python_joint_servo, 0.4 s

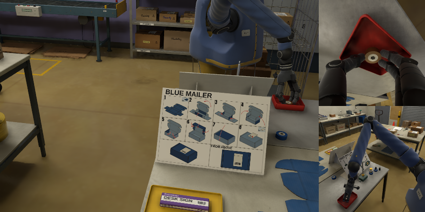R joints -48 140 36 128 -49 -6 86, 684 -268 792, 30 1 -95, 15 99 6, 37, tips 0 -29 176, 15 32 178, -15 30 178. Torso joints 499. Base. Camera 1492 -1711 1529, -72 52 -47, 57 82 2
arm.servo_j([-0.832, 2.441, 0.631, 2.239, -0.856, -0.111, 1.504])
arm.gripper.move(0.037)
arm.move_thumb(0.000, -0.029, 0.176)
arm.move_index(0.015, 0.032, 0.178)
arm.move_middle(-0.015, 0.030, 0.178)
torso.move(0.499)
base.move(0.000, 0.000, 0.000)

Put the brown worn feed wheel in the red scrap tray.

arm.servo_j([-0.838, 2.441, 0.628, 2.240, -0.851, -0.121, 1.502])
arm.gripper.move(0.023)
arm.move_thumb(0.000, -0.024, 0.175)
arm.move_index(0.015, 0.027, 0.177)
arm.move_middle(-0.015, 0.026, 0.176)
